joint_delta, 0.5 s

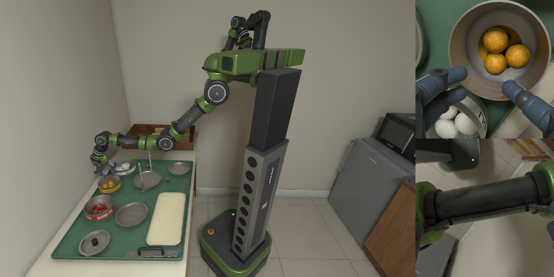R joints -5 80 126 -4 115 2, 276 -196 1513, 0 0 -100, 100 0 0, 126, tips 0 -75 146, 12 74 147, -12 74 147. L joints 49 36 59 -10 -69 -158, 485 692 922, -8 -19 -98, 34 92 -21, 36, tips 0 27 145, 12 -26 147, -12 -26 147. Torso joints 699. Base. Camera -605 895 1697, 65 -59 -48, -66 -75 3

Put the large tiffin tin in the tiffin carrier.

L500501516501482496492t500495500i500505500m500505500 B500500500
